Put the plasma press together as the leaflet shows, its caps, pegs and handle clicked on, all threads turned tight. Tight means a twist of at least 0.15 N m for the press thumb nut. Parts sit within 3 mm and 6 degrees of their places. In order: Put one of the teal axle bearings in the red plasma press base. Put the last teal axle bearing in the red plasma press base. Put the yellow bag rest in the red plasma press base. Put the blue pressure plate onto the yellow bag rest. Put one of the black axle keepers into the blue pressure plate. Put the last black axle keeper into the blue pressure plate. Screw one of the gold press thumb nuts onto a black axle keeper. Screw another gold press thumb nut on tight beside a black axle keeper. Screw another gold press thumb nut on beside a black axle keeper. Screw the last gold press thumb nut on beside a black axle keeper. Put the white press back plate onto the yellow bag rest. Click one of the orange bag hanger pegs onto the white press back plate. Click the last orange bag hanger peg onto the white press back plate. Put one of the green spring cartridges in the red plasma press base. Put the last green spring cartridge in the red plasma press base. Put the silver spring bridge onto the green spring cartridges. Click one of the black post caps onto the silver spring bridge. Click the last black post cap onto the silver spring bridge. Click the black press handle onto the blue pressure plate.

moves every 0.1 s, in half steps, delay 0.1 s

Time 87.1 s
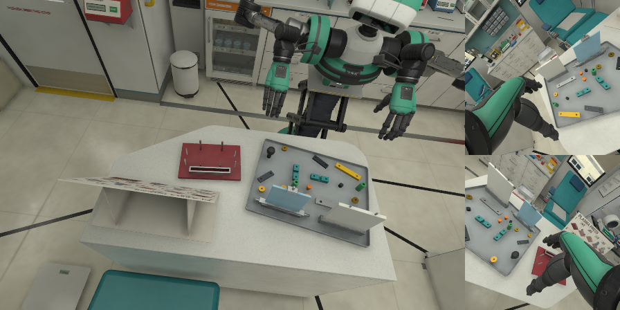C556 R547652412500600499486499401096t515488623i521606624m504606625r487607622l472604602e520628512 L630645386500600500514500599096t515512623i521394624m504394625r487393622l472396602e715623423

hold
R501492502 L501492502e496516493
R499476503e504468507 L499474503e481528486
R499460503498500501500e508446512 L499460503498500501500e472528487
R501454502e508438512 L499454503e468524492
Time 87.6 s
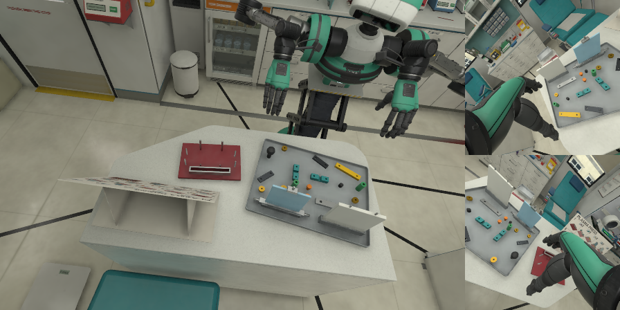C556 R547650412500600499486499401096t515488623i521606624m504606625r487607622l472604602e521625513 L630642387500600500514500599096t515512623i521394624m504394625r487393622l472396602e713626421

R501464502e506444506 L501464502e468524495
R499478498502500499500e503456505 L501480497e467528498
R499496496 L499498496502500499500e474532498
Le484522498
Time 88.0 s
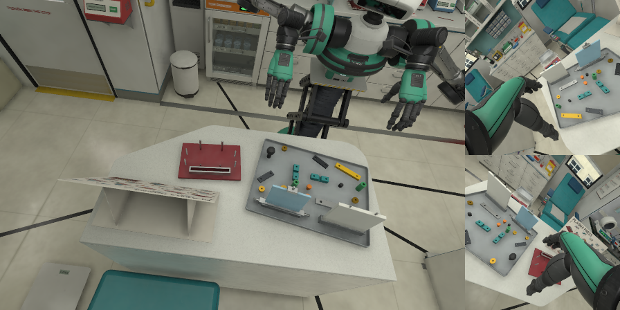C556 R547641412500600499486499401096t515488623i521606624m504606625r487607622l472604602e522613515 L630634387499600499514501599096t515512623i521394624m504394625r487393622l472396602e706631420

hold
hold
L501498502
B500499500
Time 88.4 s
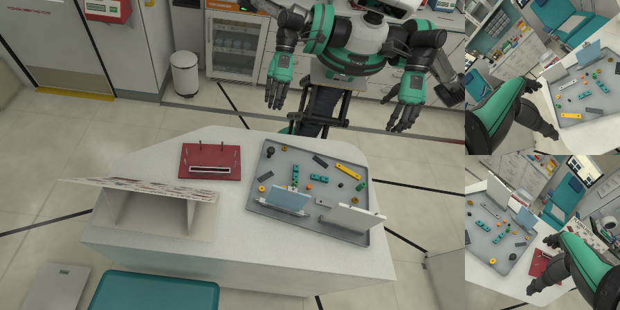C556 R547642411500600500486500401096t515488623i521606624m504606625r487607622l472604602e522612515 L630635386499600500514500599096t515512623i521394624m504394625r487393622l472396602e704634420

B501496499
B502490499
B503484498
B503478498
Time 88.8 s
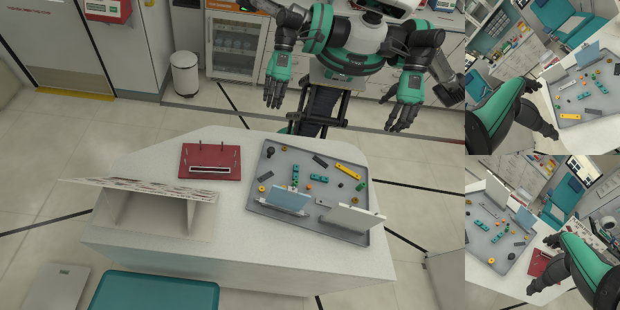C556 R545642412500600499486499401096t515488623i521606624m504606625r487607622l472604602e520612515 L628635386499600500514500599096t515512623i521394624m504394625r487393622l472396602e702634420

B504472497
B506467496
B507462495
B507458495
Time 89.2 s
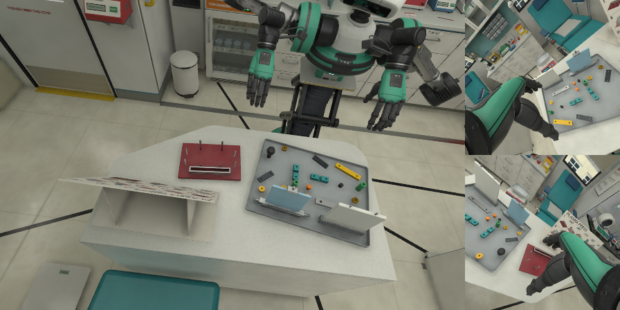C556 R530642413500600499484499401096t515488623i521606624m504606625r487607622l472604602e508612516 L613635387499600500516500599096t515512623i521394624m504394625r487393622l472396602e689634419

B508453495
B509449494
B509445494
B509443494
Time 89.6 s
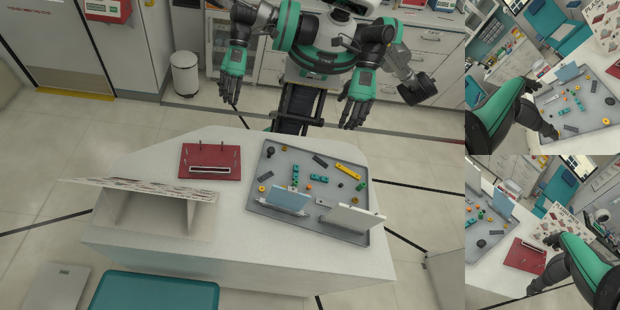C556 R507642414500600499483499402096t515488623i521606624m504606625r487607622l472604602e488612518 L589635387499600500517500599096t515512623i521394624m504394625r487393622l472396602e667634418

B510440493
B510438493
B510436493
B511436493
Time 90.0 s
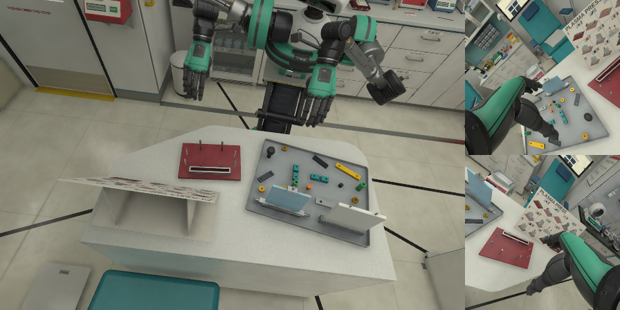C556 R478642417500600499481500402096t515488623i521606624m504606625r487607622l472604602e462612521 L559635387499600500519500598096t515512623i521394624m504394625r487393622l472396602e639634417

B511436492
B511436492
B510436493
B510438493
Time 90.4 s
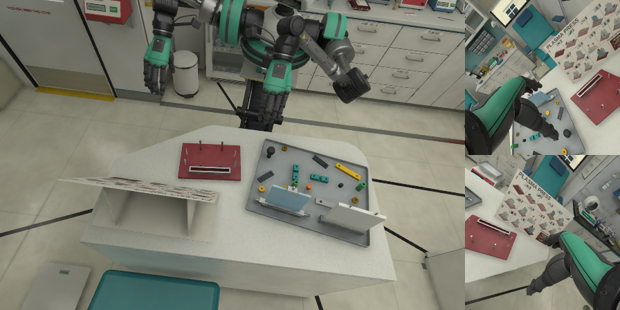C556 R450642420500600499479500402096t515488623i521606624m504606625r487607622l472604602e433612524 L531635389500600500521500598096t515512623i521394624m504394625r487393622l472396602e608634417

B510440493
R501498502 B510443494
B509446494
B508449494
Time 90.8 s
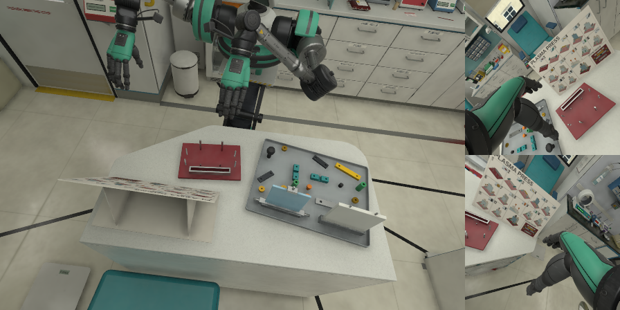C556 R418642424501600499477500403096t515488623i521606624m504606625r487607622l472604602e407612529 L499635391500600500523500597096t515512623i521394624m504394625r487393622l472396602e579634418

B508453495
B507458495
B506463495
B506468496
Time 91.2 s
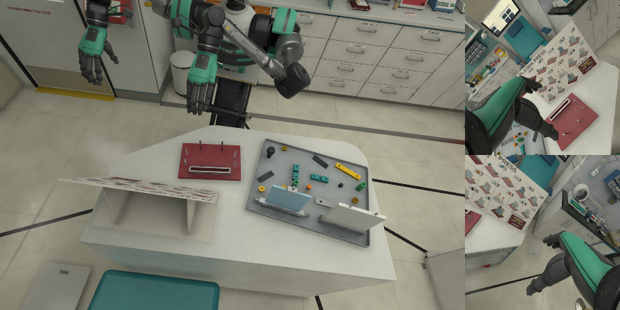C556 R396642428501600499475500403096t515488623i521606624m504606625r487607622l472604602e386612532 L476635394500600500525500597096t515512623i521394624m504394625r487393622l472396602e557634419

B505473497
B504478498
B503484499
B502490499
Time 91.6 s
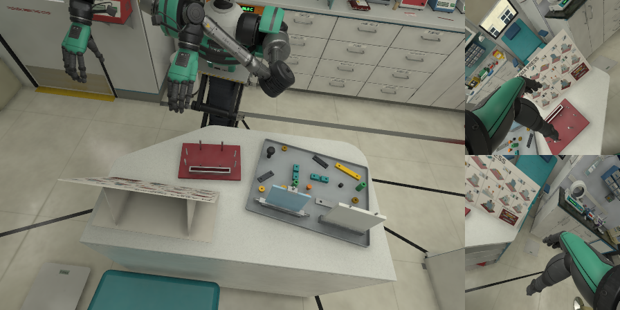C556 R384642430501600499474500403096t515488623i521606624m504606625r487607622l472604602e374612535 L464635395500600500526500597096t515512623i521394624m504394625r487393622l472396602e543634419

hold
hold
hold
hold
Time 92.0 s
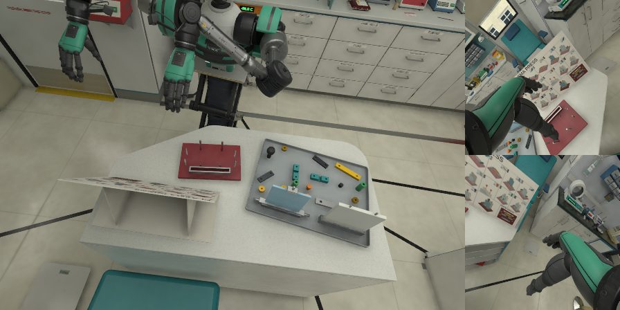C556 R383642430500600499474499403096t515488623i521606624m504606625r487607622l472604602e371612535 L463635395500600500526500597096t515512623i521394624m504394625r487393622l472396602e540634419

hold
hold
hold
hold
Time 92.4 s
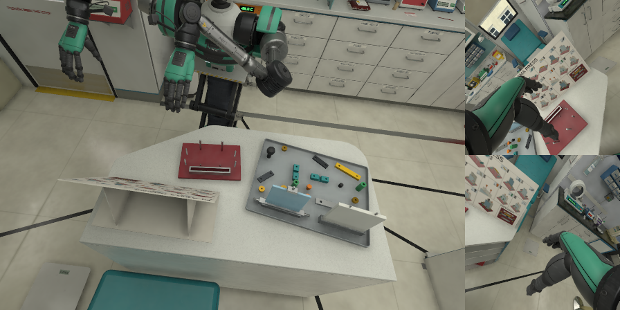C556 R383642430500600499474500403096t515488623i521606624m504606625r487607622l472604602e371612535 L463635395500600500526500597096t515512623i521394624m504394625r487393622l472396602e541634419

hold
Lm500501500
Li498500500m500515500r500508501l500502501
Li496500500m500547485r500538496l502520507
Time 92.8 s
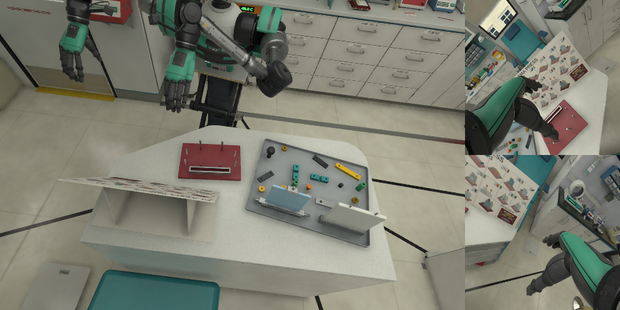C556 R383642430500600499474499403096t515488623i521606624m504606625r487607622l472604602e371612535 L463635395499600500526500597096t515512623i521394624m504395625r487393622l472396602e541634419

Li495500500m501554465r502562471l505551498
Lm502540454r502552450l507561471
Li498500500m502516466r503524452l505539452
Ll502513463
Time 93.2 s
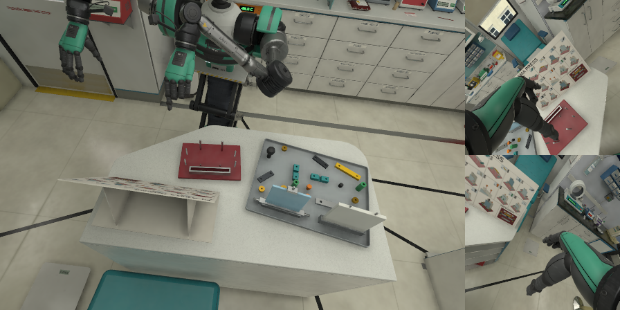C556 R383642430500600499474499403096t515488623i521606624m504606625r487607622l472604602e371612535 L463635395499600500526500597072t515512623i516396624m505454584r490459582l478458587e541634419

Lm501501495l500499486
Lr500500498l501500498
R495502503 L507500500500498500500t500495501i500504501m500500499l500499497
R488506508500502500500 L518500498500496500500e519496499
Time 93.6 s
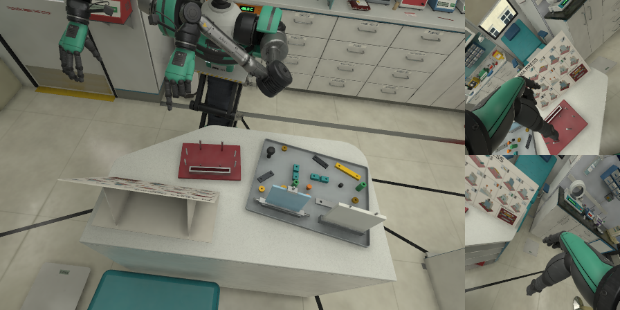C556 R383642430500600499474499403096t515488623i521606624m504606625r487607622l472604602e371612535 L463635395500600500526500597071t515512623i515395624m507456575r490460567l479462562e541634419

R482508512500504500500 L535506496501490502500t500495501i500504501e540490499
R477512516 L559516492501482502500t500497501i500504501e563488501
R475514517500504500500 L583526488501476502500t500490502i500511502m500500499r500500499l501500499e591484507
R474514515 L601532486502472503500t500498500i500503500m499500500r500500499l501500500e613472518
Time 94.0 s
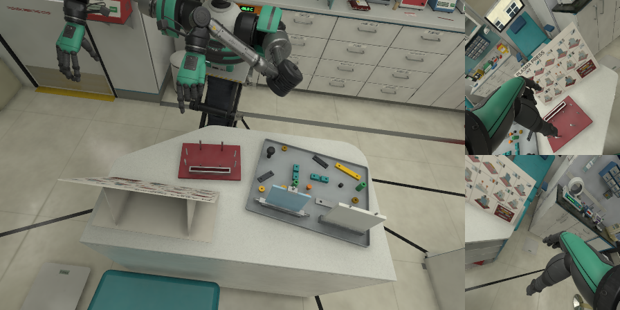C556 R379644432501600499472499404096t515488623i521606624m504606625r487607622l472604602e369619536 L471637394499600500518500598063t515506624i515400625m506456574r490460566l478461560e549632419

R474512515501504502500 L610538484503468505500t500495501i500505501m500500499e619468531
R477512516 L613540485503468505500t500485501i500515501m500500497r500500498l500500498e614476542
R475514517501504502500 L613542485503468505500t500501500i500501500m500500501r500500501l500500501e601502543
R473516518503504501500 L611540486502468503500t500495500i500505500m500500499r500500499l500500499
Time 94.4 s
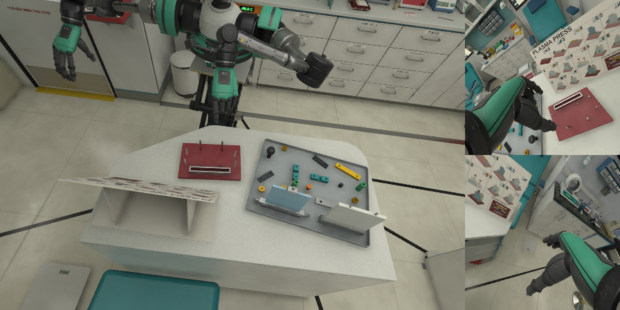C556 R373647436501600499469499405096t515488623i521606624m504606625r487607622l472604602e367640532 L497646390494600500492499600043t515494626i515415627m506456572r490460565l479461558e574627426

R473516518503504501500 L611542486501468504500t500509498i500489498m500500502r500500501l500500501
R472514519501504502500 L611542486500466507500
R472514519501504502500 L611546486500466507500
R472512516501504502500 L608548486500466507500
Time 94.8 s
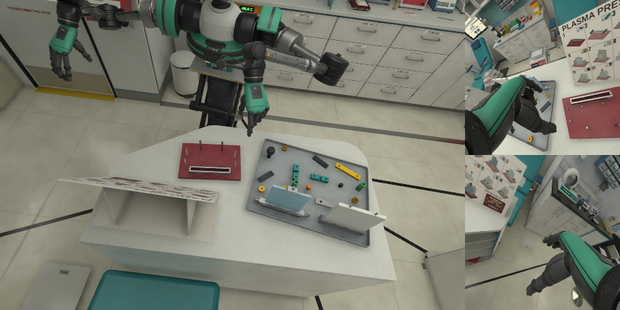C556 R367650439500600499466499406096t515488623i521606624m504606625r487607622l472604602e368653530 L521656387489599499468498595055t515501625i515405625m506456574r490460566l479461559e593632437

R474512515503504501500 L606552482497464509500
R472514516503504501500 L604556479492462510500
R472514516500504500500 L601558478492462510500
R472512516500504500500 L598560478492462510500
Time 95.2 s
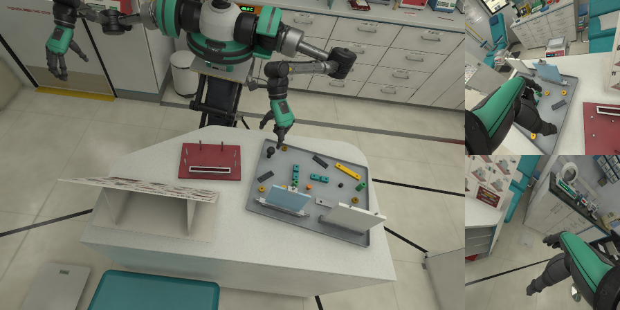C556 R360653443500600500463500407096t515488623i521606624m504606625r487607622l472604602e370658530 L544668382483598491443497582057t515502624i515404625m506456574r490460566l479461559e607636452

R474514515501504502500 L597562476491460508500
R474514515501504502500 L599562475490460507500
R474514515500504500500 L601562478491462504500
R472514516500504500500 L600558481491464504500
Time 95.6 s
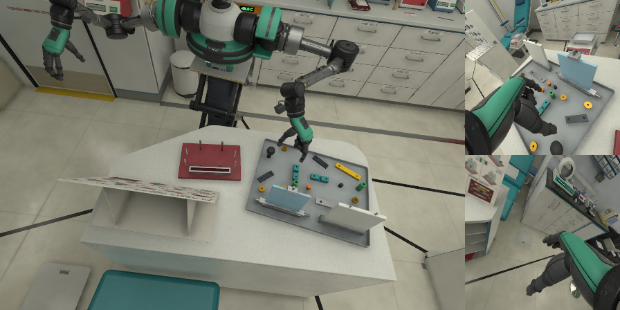C556 R354656446500600500460500408096t515488623i521606624m504606625r487607622l472604602e372663531 L566681377481596479422498562057t515502624i515404625m506456574r490460566l479461559e614637464

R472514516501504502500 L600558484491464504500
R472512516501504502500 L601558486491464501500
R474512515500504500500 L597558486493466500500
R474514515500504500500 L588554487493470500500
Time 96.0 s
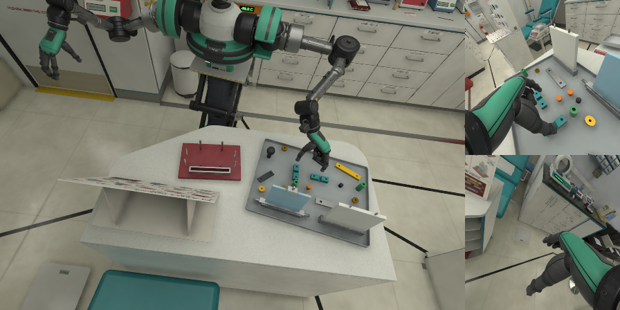C556 R349659449500600500458500409096t515488623i521606624m504606625r487607622l472604602e373667532 L586692373485594470409499542057t515502624i515404625m506456574r490460566l479461559e616636470

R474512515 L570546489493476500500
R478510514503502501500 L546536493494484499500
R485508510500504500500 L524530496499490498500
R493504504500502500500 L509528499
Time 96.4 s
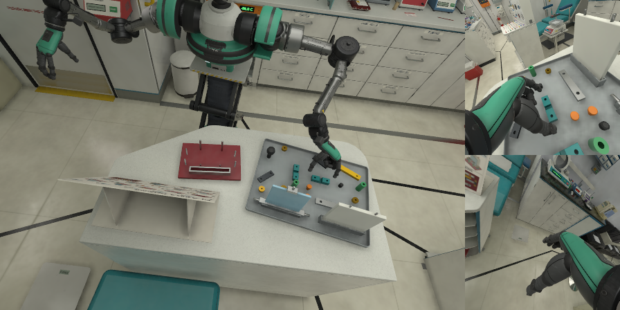C556 R343662453500600500455500410096t515488623i521606624m504606625r487607622l472604602e375669533 L602704371492593463403501524057t515502624i515404625m506456574r490460566l479461559e616637470

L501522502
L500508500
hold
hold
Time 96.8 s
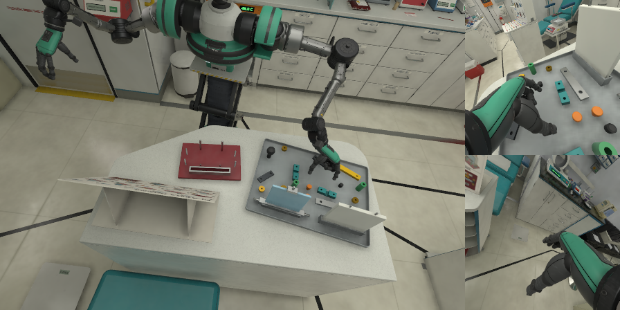C556 R343662453500600500455500411096t515488623i521606624m504606625r487607622l472604602e375670534 L603707371492593463403501523057t515502624i515404625m506456574r490460566l479461559e615638469

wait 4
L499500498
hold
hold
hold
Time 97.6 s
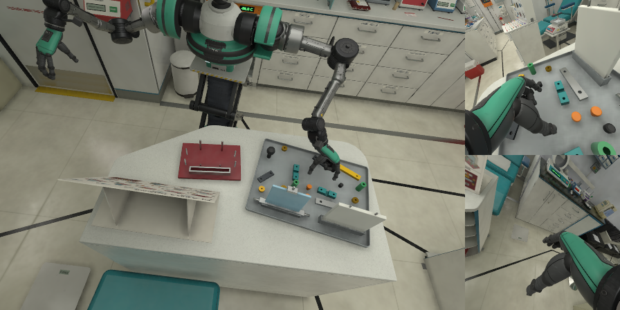C556 R343662453500600500455500411096t515488623i521606624m504606625r487607622l472604602e375670534 L603707370492593463403501523057t515502624i515404625m506456574r490460566l479461559e615638468

L500486500
L502472496
L507456478498504501500
L512450461498508501500
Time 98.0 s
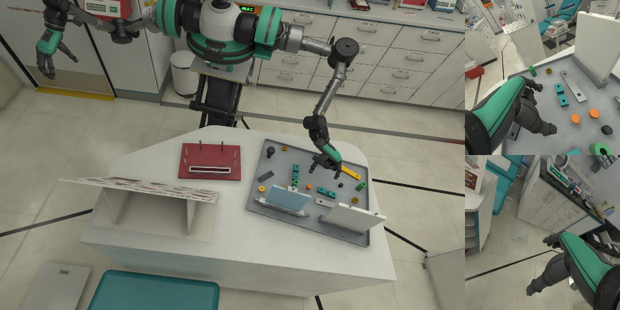C556 R343662453500600500455500411096t515488623i521606624m504606625r487607622l472604602e375670534 L603703369492593463403501524057t515502624i515404625m506456574r490460566l479461559e615638469

L517468446500514500500
L519496439500518500500
L517526453500516500500
L509544470500512500500
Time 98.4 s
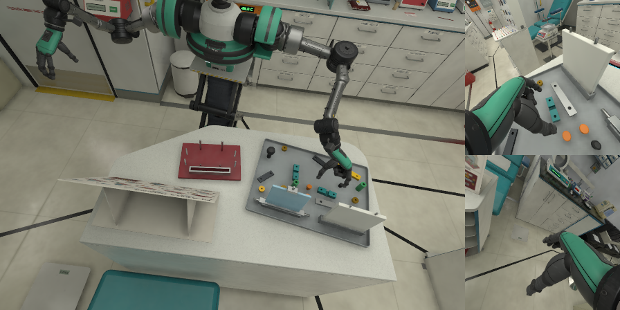C556 R343662453500600500455500411096t515488623i521606624m504606625r487607622l472604602e375670534 L607699358488593464406501534057t515502624i515404625m506456574r490460566l479461559e614639465

L503544486
L501534497
L501518502499500498500
L501504502
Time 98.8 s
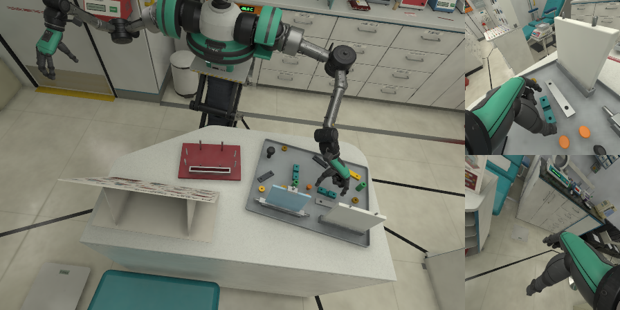C556 R343662453500600500455500411096t515488623i521606624m504606625r487607622l472604602e375670534 L607707355486593465407501538057t515502624i515404625m506456574r490460566l479461559e612641462

hold
hold
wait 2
L500508500
L500518500
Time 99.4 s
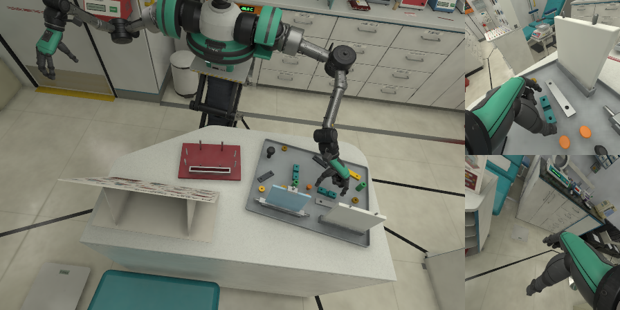C556 R343662453500600500455500411096t515488623i521606624m504606625r487607622l472604602e375670534 L607707355487593465407501538057t515502624i515404625m506456574r490460566l479461559e612641462

L500524500
L500524500t500497500i500504500
L500518500t500495500i500506500
L500512500t500495500i500506500
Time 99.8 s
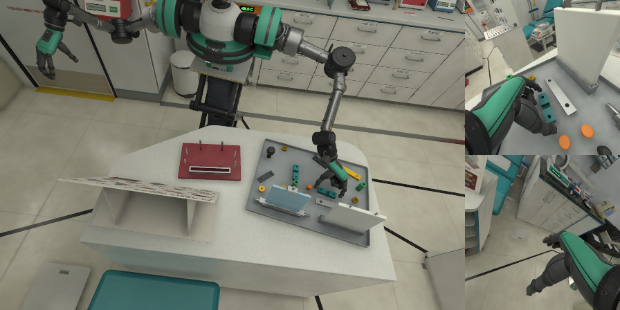C556 R343662453500600500455500411096t515488623i521606624m504606625r487607622l472604602e375670534 L607712355487593465407501538056t515502624i515405625m506456574r490460566l479461559e612643461

Lt500495500i500506500
Lt500495500i500506500
Lt500495500i500501500
Lt500496500i500504500
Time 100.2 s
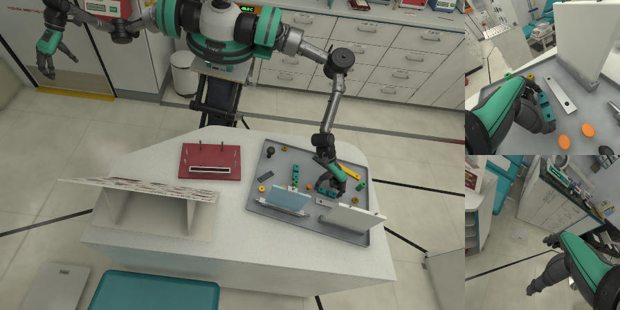C556 R343662453500600500455500411096t515488623i521606624m504606625r487607622l472604602e375670534 L607714355487593465407501538047t515496624i515412625m506456574r490460566l479461559e612643460

Lt500493500i500509500m500500497r500500498l500500498
Lt500492500i500511500r500500497l501500497
L500496500t500490500i500511500m500500497r500500497
L500486500m500500497r500500497l501499497
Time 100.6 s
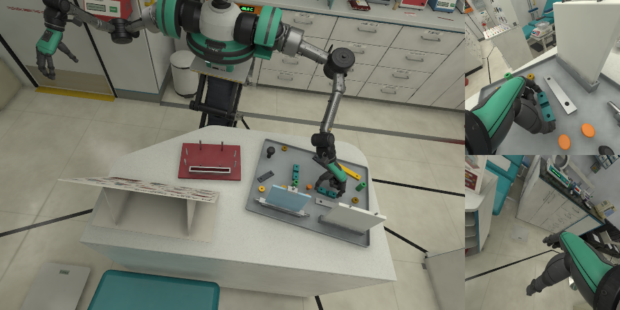C556 R343662453500600500455500411096t515488623i521606624m504606625r487607622l472604602e375670534 L607714355487593465407501538046t515495624i515413625m506456572r490460564l479461558e612643460

L498472501i501510500m500500497r500500497
L486452507502506499500m500500497r500500497l500500498
L467434515502516499500m500500497r500500497l500500498
L440432526503526501500
